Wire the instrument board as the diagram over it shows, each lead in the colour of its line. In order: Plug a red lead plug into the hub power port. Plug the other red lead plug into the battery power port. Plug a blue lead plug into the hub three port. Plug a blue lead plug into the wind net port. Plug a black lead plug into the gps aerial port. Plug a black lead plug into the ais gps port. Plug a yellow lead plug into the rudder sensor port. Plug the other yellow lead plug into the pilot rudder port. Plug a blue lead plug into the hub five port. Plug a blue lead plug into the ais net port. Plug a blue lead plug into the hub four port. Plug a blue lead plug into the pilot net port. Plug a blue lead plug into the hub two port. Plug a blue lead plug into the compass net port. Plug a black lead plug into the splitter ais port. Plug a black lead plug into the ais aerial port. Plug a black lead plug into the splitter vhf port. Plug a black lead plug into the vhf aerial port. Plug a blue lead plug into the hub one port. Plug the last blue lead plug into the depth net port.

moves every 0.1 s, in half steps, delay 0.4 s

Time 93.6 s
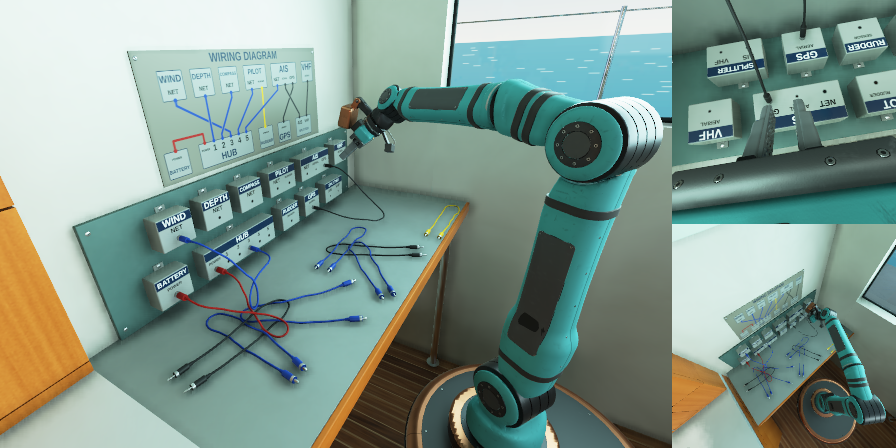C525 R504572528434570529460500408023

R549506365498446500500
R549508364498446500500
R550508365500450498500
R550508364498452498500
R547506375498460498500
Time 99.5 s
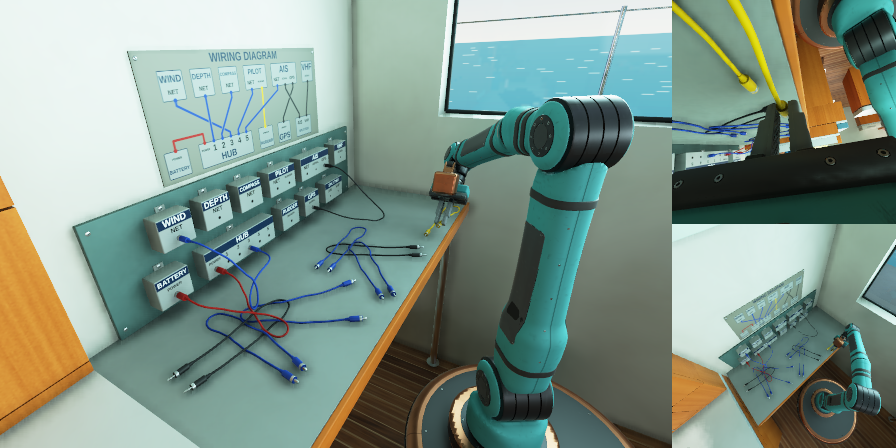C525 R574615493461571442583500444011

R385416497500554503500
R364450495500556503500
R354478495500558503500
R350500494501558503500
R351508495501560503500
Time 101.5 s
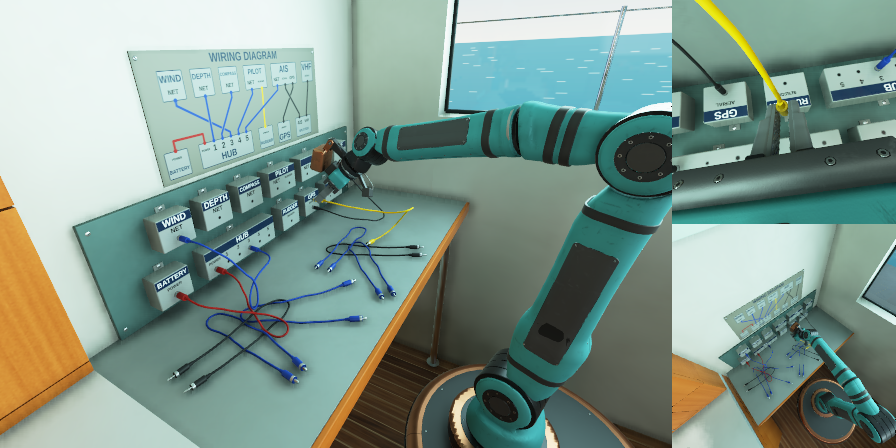C525 R481596494436571528459499409011

hold
R498506501
hold
hold
hold
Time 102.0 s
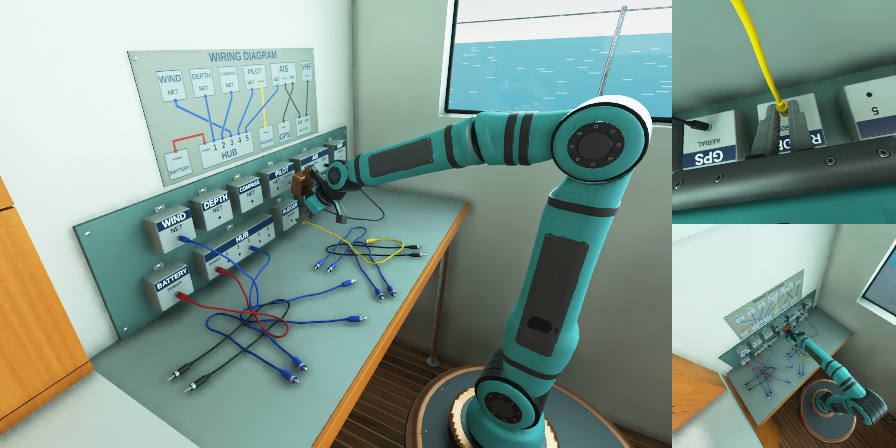C525 R467614498440571536449500414011

hold
R502498499501500502500
R497498502504500507500
R491496505506500510500
R488496507506500510500
R488496507
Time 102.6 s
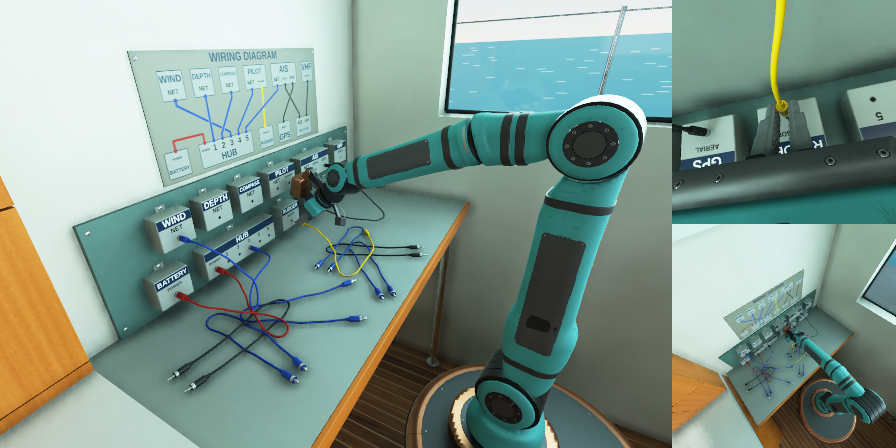C525 R467615499440571536449500414011

R488498507
R488496507
R488498507
R486498508
R483500510
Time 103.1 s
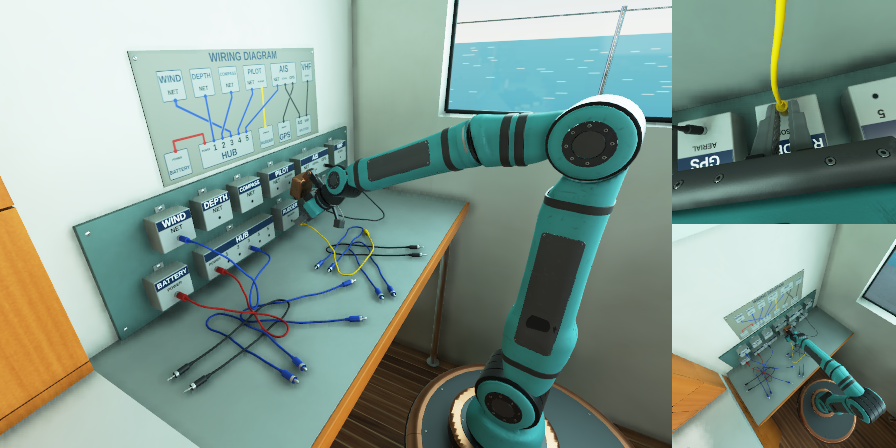C525 R465615500436567538449500414011

R483500510
R500498500500500500500
R503498498501500502500
hold
hold
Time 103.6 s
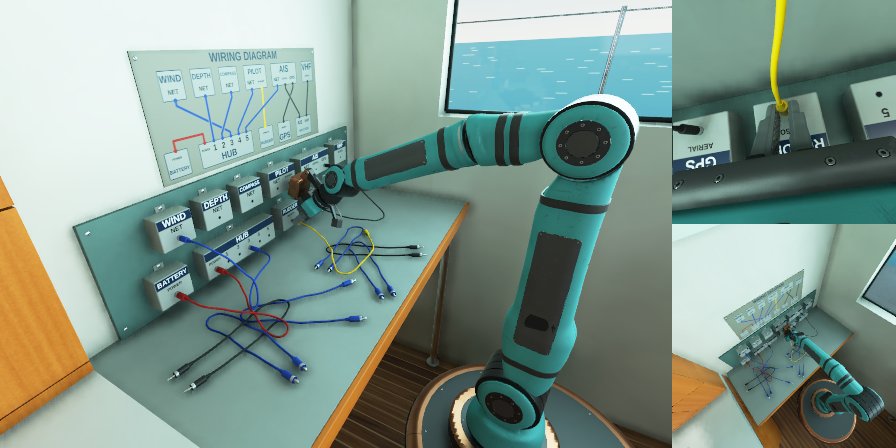C525 R464615501437568537449500414011

hold
hold
R505496497502502499500
hold
hold
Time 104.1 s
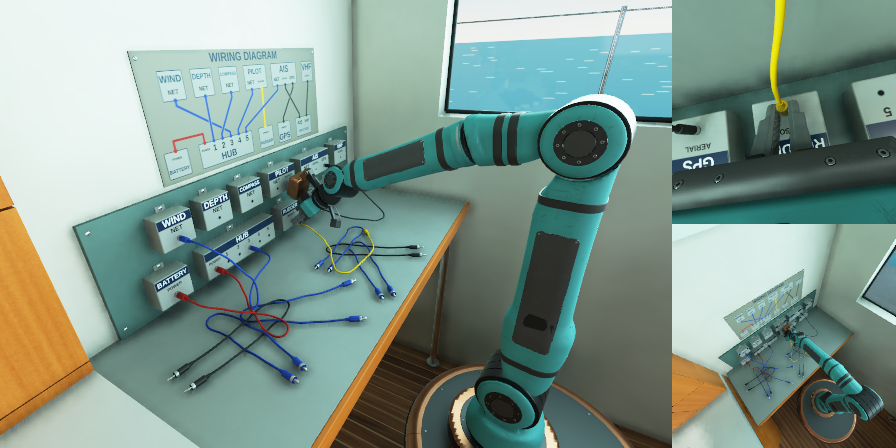C525 R463615501436567538449500414011

R507496496500500500500
hold
hold
hold
R505496497
R503496498499500498513
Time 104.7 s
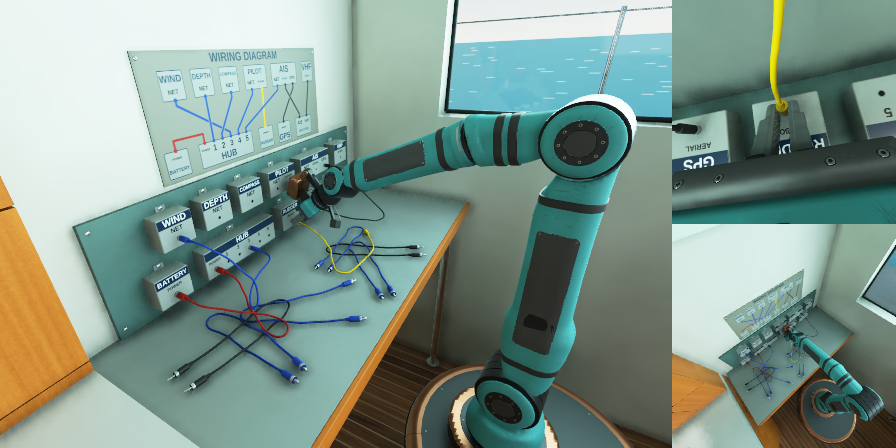C525 R463615501436567539448500414011

hold
hold
hold
R502494496
R520478486
R541456475500498500500
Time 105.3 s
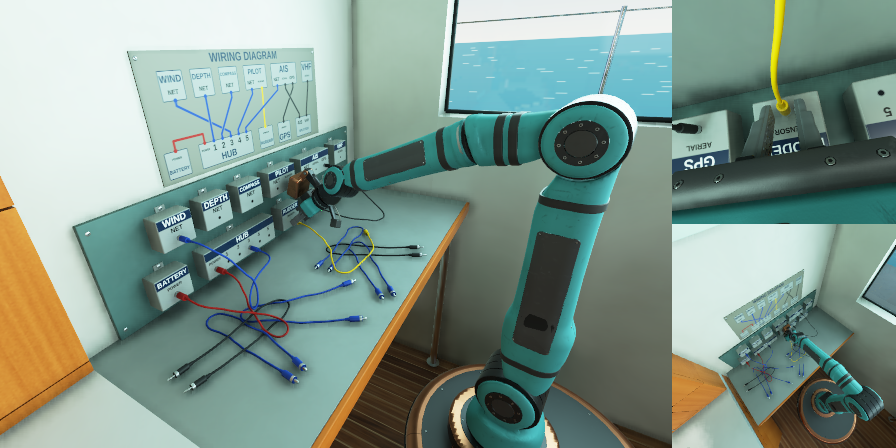C525 R463615501436567538448500414024

R568436462500494500500
R589424454500490500500
R602424449500482500500
R610428447499476498500
R616438446499468498500
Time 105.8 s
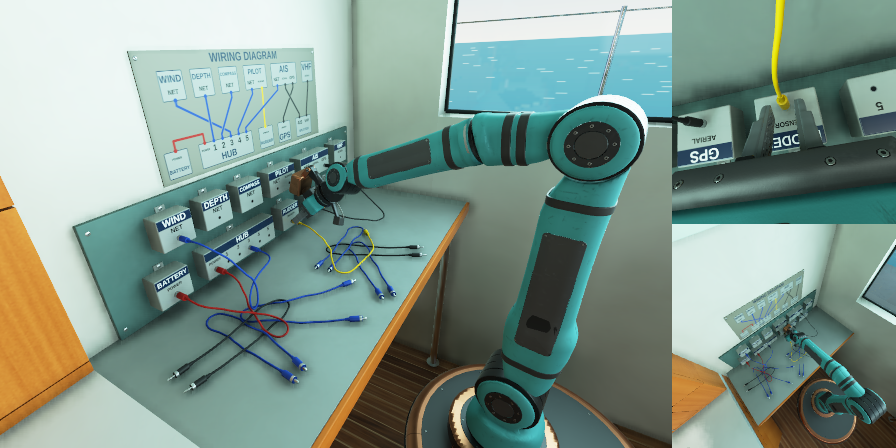C525 R465613500437567538449500414024

R620444445498464496500
R623450446499458498500
R625450446499456496500
R626452447499454498500
R627452447499454496500
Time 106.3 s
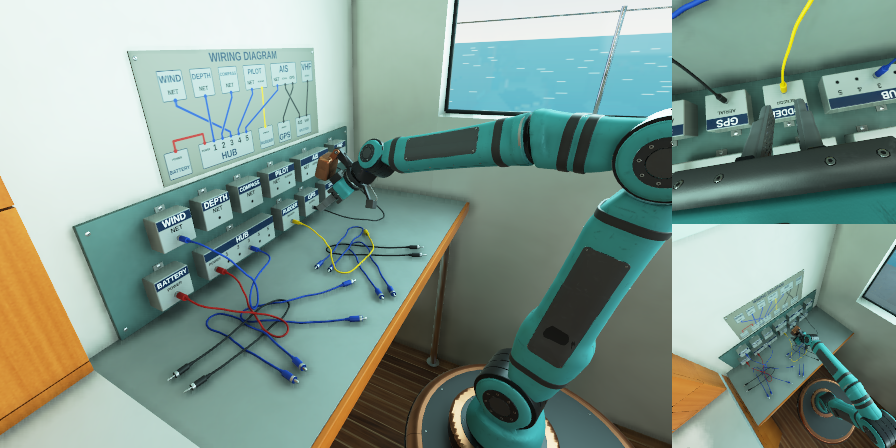C525 R485599490433568530459500409024

R629454448499454496500
R629454448498454496500
R631454447498456496500
R630456447498458496500
R630456447500460496500
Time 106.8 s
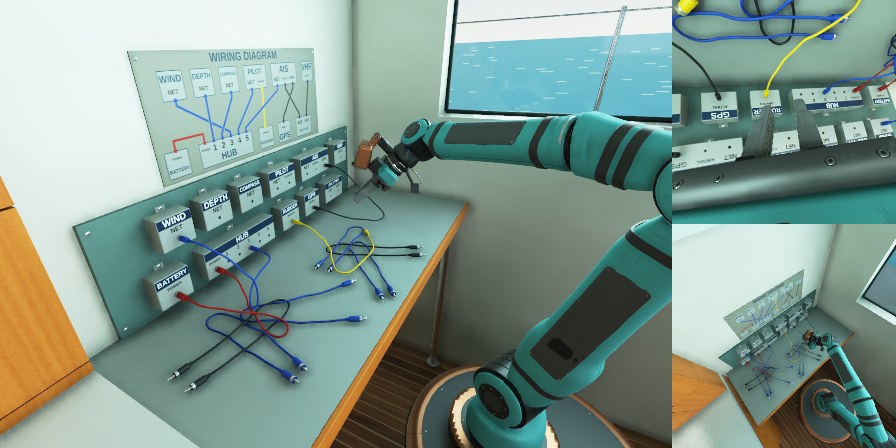C525 R512588478428569507491501400024

R628456447500464496500
R614460454499470496500
R595468463499478498500
R560480477499486498500
R533490489
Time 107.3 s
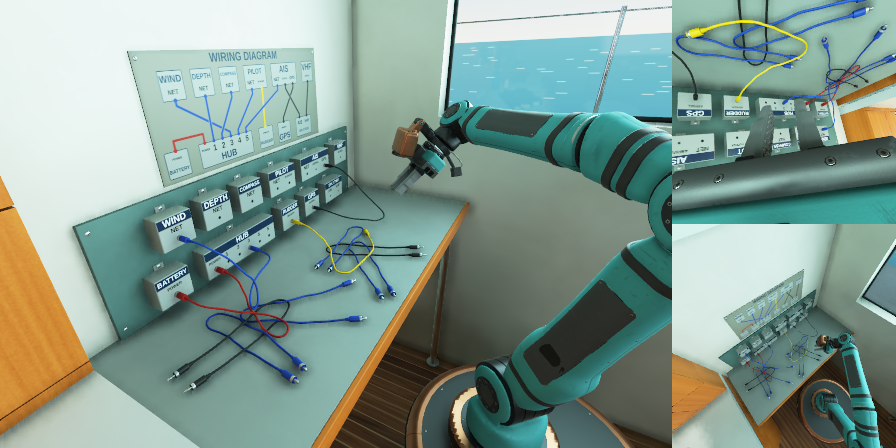C525 R538579468430570486520501402024

R512496496499496497500
hold
hold
hold
hold
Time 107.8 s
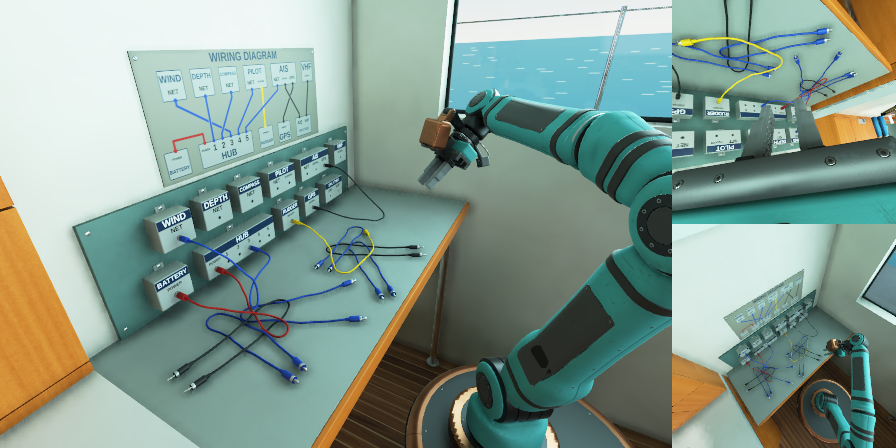C525 R552574462433571478532501405024

hold
R504500501
hold
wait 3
R488504515500514500500
R475508529500530500500
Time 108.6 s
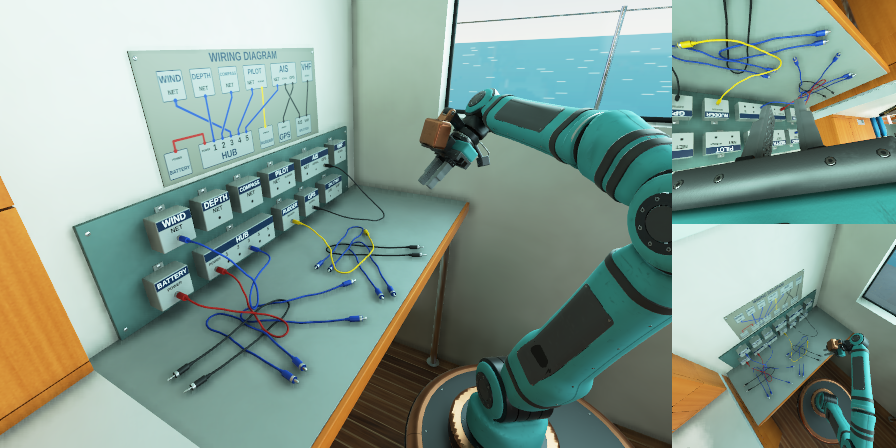C525 R553574462434571477533500406024

R460514544500548500500
R455516547499558502500
R453516549502564502500
R455518548502568502500
R458518546502570500500
R462518542502570500500
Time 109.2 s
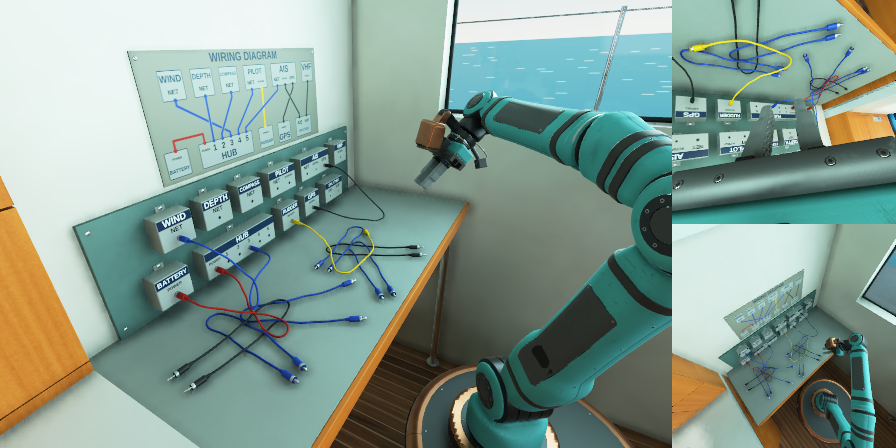C525 R550576466431571485521500402024

R463522540502570500500
R464522540502570501500
R465524540503570501500
R465526538501568502500
R466526536501566502500
